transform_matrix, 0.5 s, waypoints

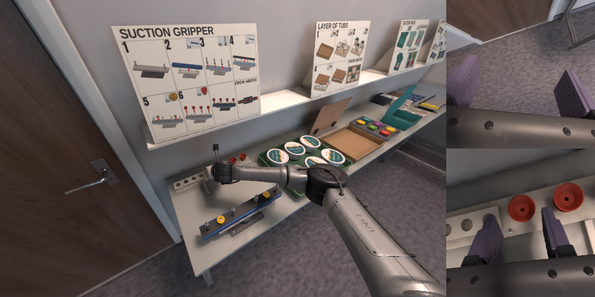R 694 -183 75, 73 -1 -68, -1 -100 0, 49. L 293 457 370, 62 -4 -79, -34 -91 -22, 94. Base. Head -24 42. Camera 237 -34 635, 68 -30 -67, -41 -91 0
right matrix: 0.680 -0.006 0.733 0.694 -0.001 -1.000 -0.008 -0.183 0.733 0.005 -0.680 0.075; gripper: 0.049
left matrix: 0.710 -0.340 0.617 0.293 -0.402 -0.915 -0.042 0.457 0.578 -0.218 -0.786 0.370; gripper: 0.094
base: 0.000 0.000 0.000
head: -0.418 0.729

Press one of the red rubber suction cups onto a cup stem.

right matrix: 0.679 -0.015 0.734 0.710 -0.007 -1.000 -0.014 -0.185 0.734 0.004 -0.679 0.059
left matrix: 0.710 -0.340 0.617 0.294 -0.402 -0.915 -0.042 0.457 0.578 -0.218 -0.786 0.370
head: -0.416 0.730
